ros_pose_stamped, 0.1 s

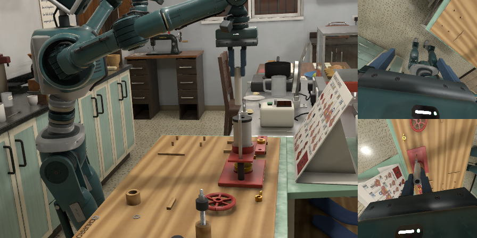R 546 -484 1229, 0 0 -100, -94 34 0, 18. L 316 157 1295, 0 0 -100, 0 -100 0, 110. Base. Camera 243 -1668 1442, 11 96 -27, 99 -13 -6
right_pose: {position: {x: 0.5461, y: -0.4835, z: 1.2289}, orientation: {x: -0.574, y: 0.819, z: 0.001, w: 0.003}}
right_gripper: {position: 0.0180}
left_pose: {position: {x: 0.3158, y: 0.1569, z: 1.2947}, orientation: {x: 1.000, y: 0.001, z: 0.000, w: 0.001}}
left_gripper: {position: 0.1100}
base: {forward: 0.0000, left: 0.0000, turn_left: 0.000}

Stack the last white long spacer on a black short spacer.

right_pose: {position: {x: 0.5472, y: -0.4904, z: 1.2159}, orientation: {x: -0.571, y: 0.821, z: -0.002, w: -0.003}}
right_gripper: {position: 0.0092}
left_pose: {position: {x: 0.3160, y: 0.1569, z: 1.2944}, orientation: {x: 1.000, y: 0.001, z: 0.000, w: 0.001}}
